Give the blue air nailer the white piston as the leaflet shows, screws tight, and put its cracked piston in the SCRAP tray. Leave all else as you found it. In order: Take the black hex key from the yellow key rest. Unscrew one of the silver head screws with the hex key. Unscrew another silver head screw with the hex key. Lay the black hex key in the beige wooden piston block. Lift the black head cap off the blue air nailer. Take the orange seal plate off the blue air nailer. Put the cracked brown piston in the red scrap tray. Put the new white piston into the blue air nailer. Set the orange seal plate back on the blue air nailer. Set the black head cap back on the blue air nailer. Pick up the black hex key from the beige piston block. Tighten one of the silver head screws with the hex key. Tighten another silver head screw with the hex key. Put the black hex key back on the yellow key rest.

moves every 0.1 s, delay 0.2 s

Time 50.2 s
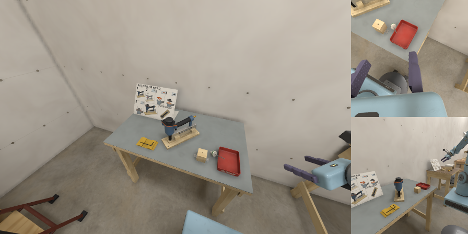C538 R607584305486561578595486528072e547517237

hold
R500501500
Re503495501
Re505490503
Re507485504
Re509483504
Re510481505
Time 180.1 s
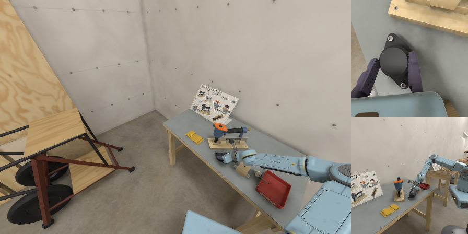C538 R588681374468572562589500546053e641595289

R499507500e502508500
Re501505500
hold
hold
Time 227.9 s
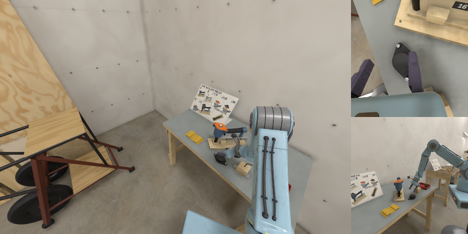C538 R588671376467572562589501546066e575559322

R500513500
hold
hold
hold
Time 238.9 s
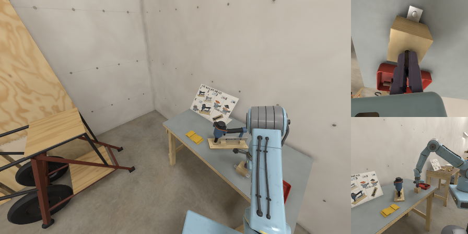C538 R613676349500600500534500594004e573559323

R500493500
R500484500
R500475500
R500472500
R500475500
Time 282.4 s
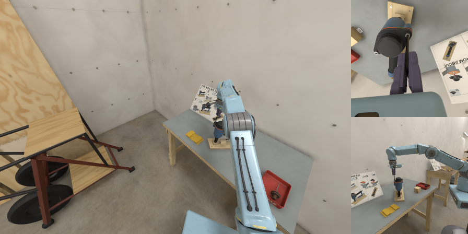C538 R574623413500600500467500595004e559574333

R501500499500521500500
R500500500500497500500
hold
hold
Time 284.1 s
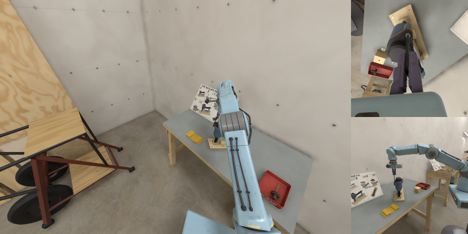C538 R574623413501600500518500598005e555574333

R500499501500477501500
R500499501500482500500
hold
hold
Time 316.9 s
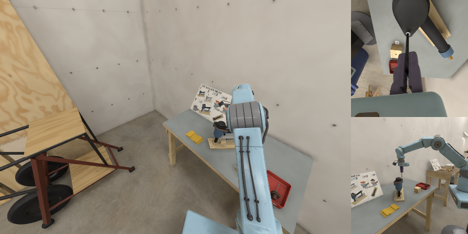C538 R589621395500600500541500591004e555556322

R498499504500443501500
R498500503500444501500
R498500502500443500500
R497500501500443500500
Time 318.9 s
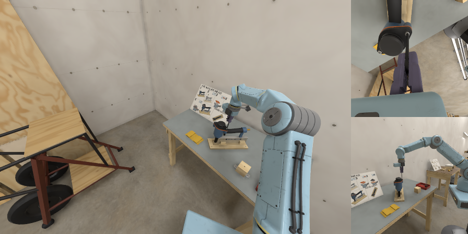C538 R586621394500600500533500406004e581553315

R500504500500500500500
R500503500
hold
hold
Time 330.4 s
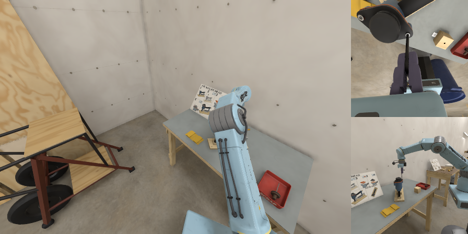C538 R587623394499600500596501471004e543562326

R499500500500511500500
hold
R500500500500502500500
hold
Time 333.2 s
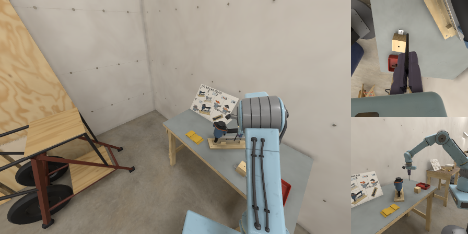C538 R598632375500600500537500593004e557546314

R510518481500456500500
R510517481500456500500
R510517480500455500500
R510518481500456501500
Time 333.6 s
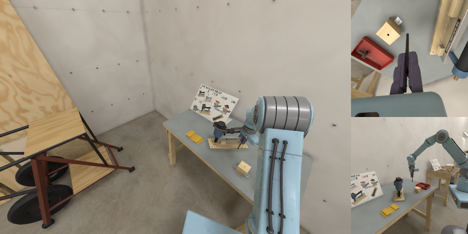C538 R602640366500600500471500596004e566543309

R510517481500456501500
R510517481500456500500
R510517481500456500500
R509516483500460500500
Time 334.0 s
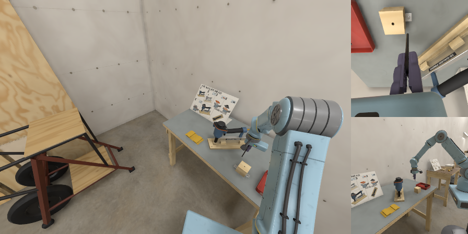C538 R607647358500600500418500557004e576542306

R508515485500467501500
R505515490500477501500
R503515495500487500500
R501510498
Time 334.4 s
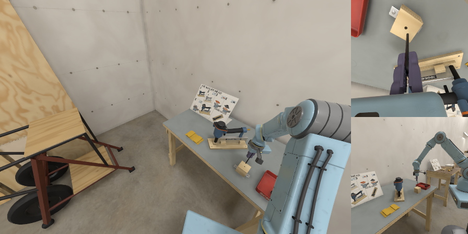C538 R611655351500600499400500505004e586543303

R500503499501499500500
hold
hold
R500504501
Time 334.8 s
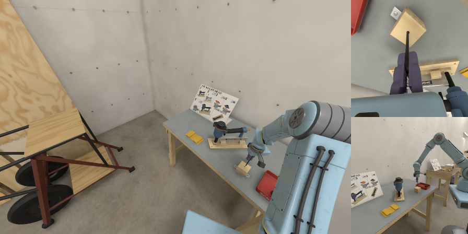C538 R611658350500600500400500497004e588545303

R500507501
R500508501
R499506501
R500505501
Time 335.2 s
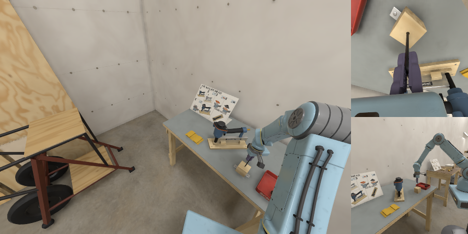C538 R611660350500600500400500497004e589546304

R500504500
R500504500
R500503500
R500502500
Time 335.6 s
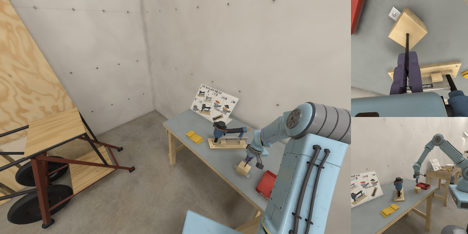C538 R611662351500600500400500497004e590547305

hold
hold
R500507500
R500515500
R500519500
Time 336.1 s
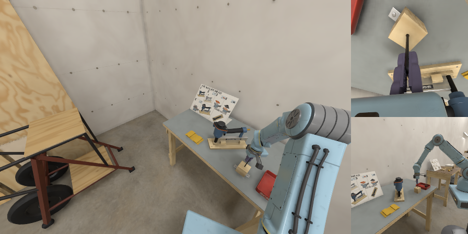C538 R611663351500600500400500497004e590547306

R500519500
R500517499
R500514500
R499511500499500500500
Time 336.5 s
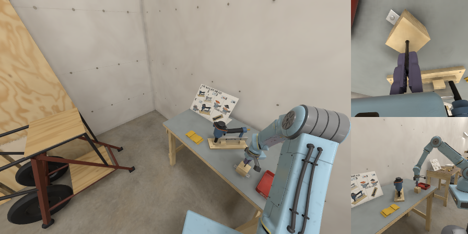C538 R611670351500600500400500497004e592552309

R500508500
R500505500
hold
hold
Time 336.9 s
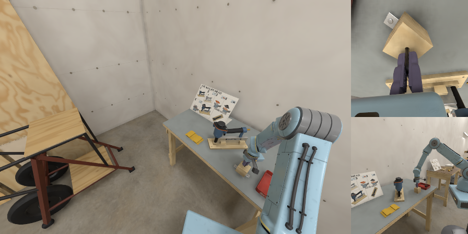C538 R611675351500600500400500497004e593555311

R500500500500500500500
hold
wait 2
R500500500500500500512
hold
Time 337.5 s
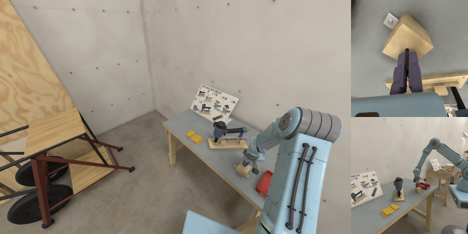C538 R611675351500600501400500497004e593555311

hold
hold
hold
R497498500500502500500
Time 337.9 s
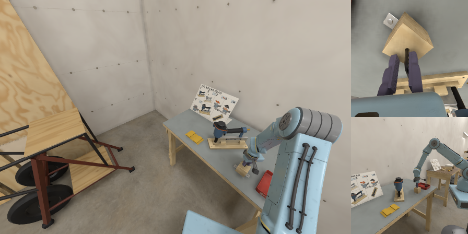C538 R611675351500600501400500497018e593555311

R495496499502505499500
R496497499506512498500
R499499500510519498500
R501499501513525497500
R502499502515529495500
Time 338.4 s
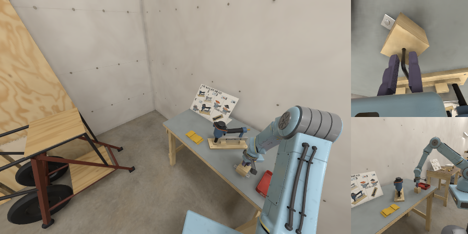C538 R610674350501600505400501507018e591553311

R502499502516531493500
R502500501515531491500
R502500501513530490500
R502500501512529488500
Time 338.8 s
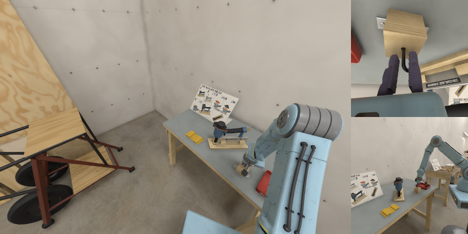C538 R610674351514596523412501547018e587550310

R503499501510528487500
R503499500509528487500
R503500500507526487500
R502500500505523487500e435529523
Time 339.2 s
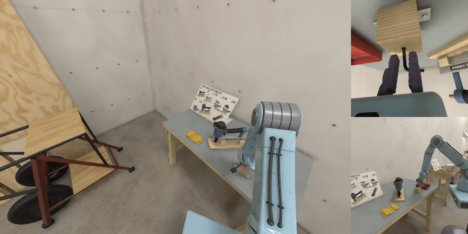C538 R611674351541587528441501580018e569553318

R501500500503519489500
R501500501502514492500
R501501500501510494500
R501500500500508495500
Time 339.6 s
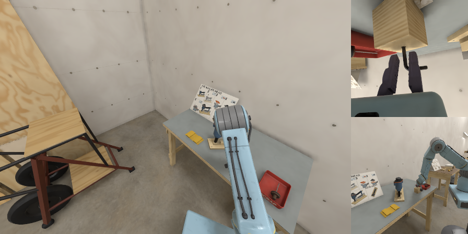C538 R612674351563576517472501596018e544564327

R501502498500508496500
R500500500501507496500
R501499502502508495500
R500498502502509495500
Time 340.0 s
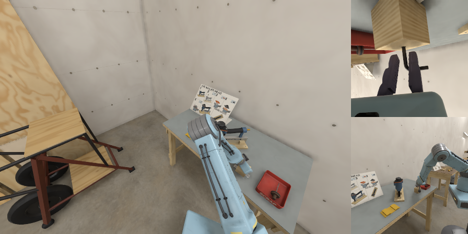C538 R613674351570571509486502599018e524578331

R499498501501507496500
hold
hold
hold
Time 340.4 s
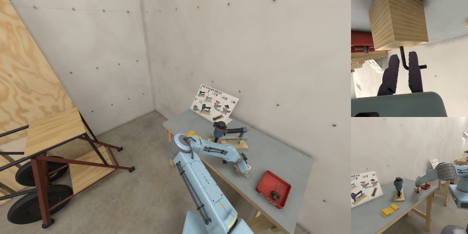C538 R613674351575566502497500600018e504605330

R499502499
R498504497
R498505497
R498505497500500499500
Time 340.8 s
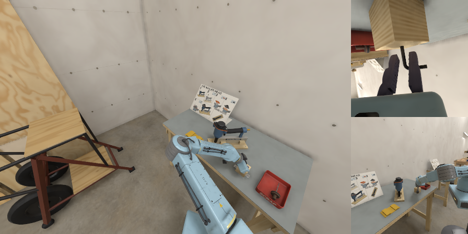C538 R612674351575566502498500600018e503606330

hold
R499501499
hold
R500500500500500500482
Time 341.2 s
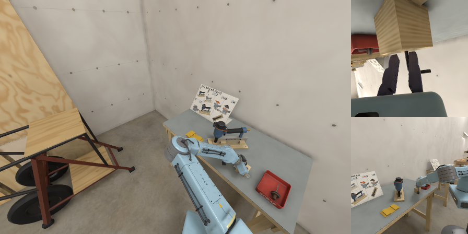C538 R612676350576565502498500600018e503607329

hold
hold
hold
hold
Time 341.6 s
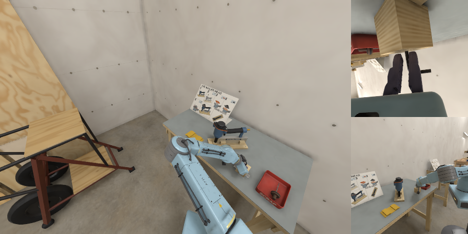C538 R612676350576565502498500600006e502607329

hold
hold
hold
R500492500
R500484500
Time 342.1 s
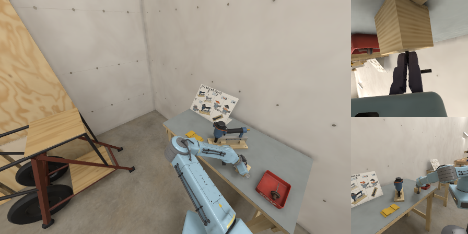C538 R612676350576565502498500600005e502607329

R500476500
R500473500
R499475500
R499479500500500501500
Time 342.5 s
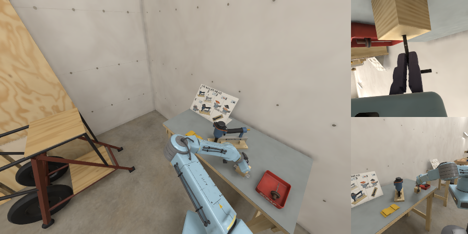C538 R612668350576565502497500600005e502603328

R497481501501500501500
R491482502503501503500
R475490505509502508500
R460500511514503514500e488469481
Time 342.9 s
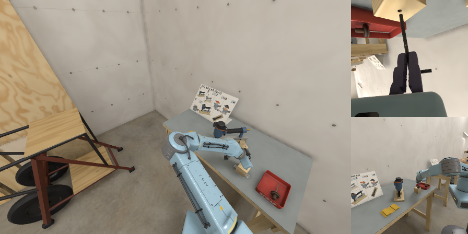C538 R610659350575566503498499600005e500596326

R452507520517505518500e491474483
R452512529517507521500e497478488
R454514536517507523500e504481494
R455515539516507523500e509484499
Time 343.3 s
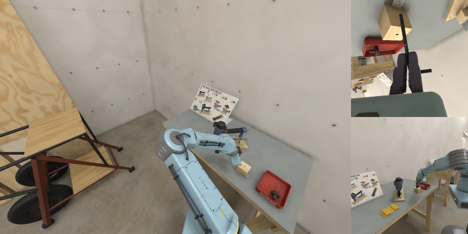C538 R593659356560579514506478597005e496585319

R457516540515507523500e512488503
R459516542514507523500e513493506
R460516543514507524500e515498509
R460516544514508524500
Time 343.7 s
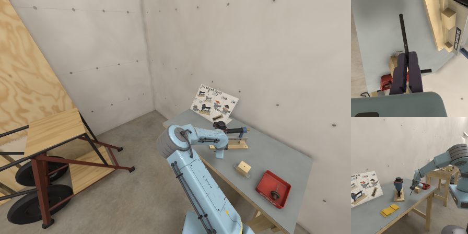C538 R574665373533590528527463589005e498579318

R463516544513508524500
R464516546512507525500
R467516547510507525500
R470517548508507526500
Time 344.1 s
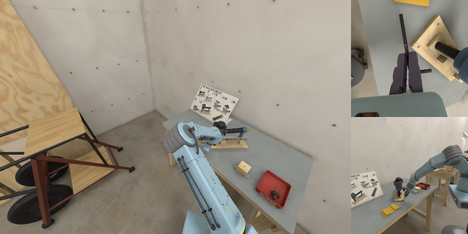C538 R557672391504590543551461577005e504580322

R473517547506506525500e525526522
R478515542505505523500
R483513533504504519500
R490509524503503514500
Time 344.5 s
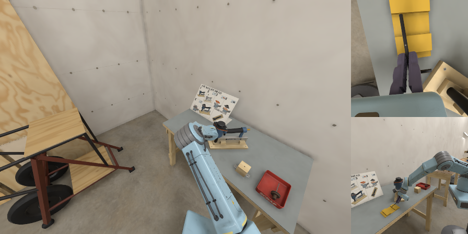C538 R543679413474580554572478566005e517591333

R495505513502502507500
R499502504501501502500
hold
hold
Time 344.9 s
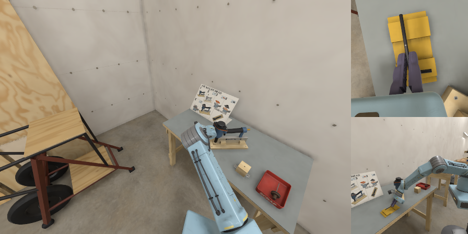C538 R540681420466575557576486564005e521595336

hold
R500500500
R499503500
R498509500500499500500
R498512500
R499511500
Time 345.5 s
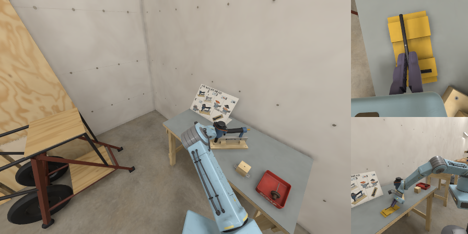C538 R539682420466575557576486564005e521596336

R499508500
R499507500
R500506500
R500506500
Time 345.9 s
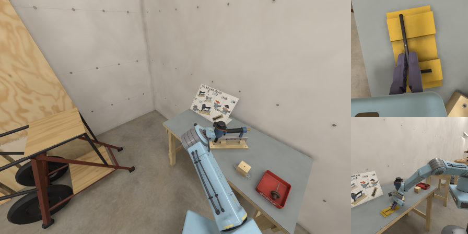C538 R539687420466575557575486564005e521599336

R500505500
hold
hold
R500502500
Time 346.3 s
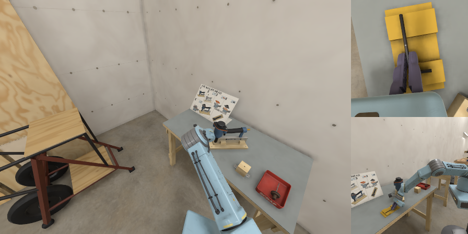C538 R539688420466575557575486564005e522600337

R500501500500500500514
hold
hold
R499500499
R499500499
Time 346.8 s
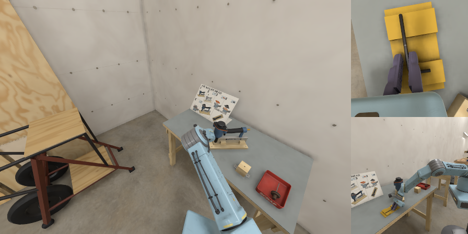C538 R539688420466575557576486564015e522600337

R500495500
R502489502
R502480500e498488497
R501473495500500500540
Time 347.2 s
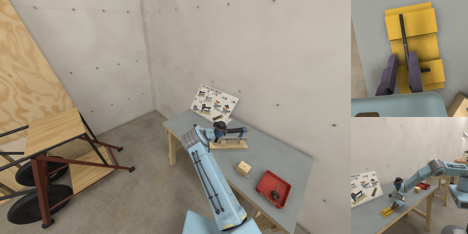C538 R539687420466575557575486564020e522598337

R500468484
R501467474
R501469469
R500474470
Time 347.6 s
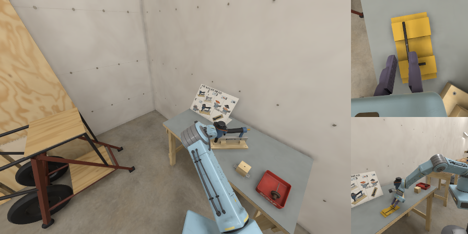C538 R540677417466575557575486564026e520590334

R501481475e494475486
R500486482e495484490
R500493491
hold
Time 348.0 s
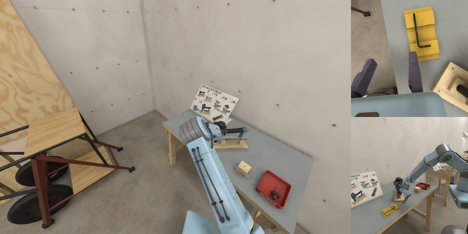C538 R540665405466575557575486564060e517576327

hold
hold
hold
hold
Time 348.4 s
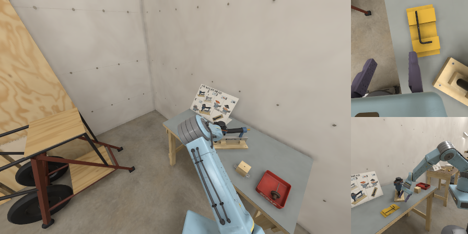C538 R540664402466575557575486564060e517574326

hold
hold
hold
hold
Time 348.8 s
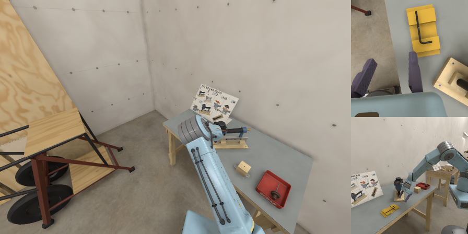C538 R540664402466575557575486564060e517574326

hold
hold
hold
hold
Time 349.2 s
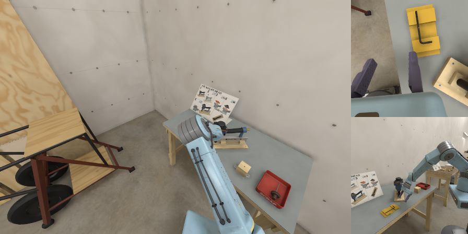C538 R540664402466575557575486564060e517574326

done
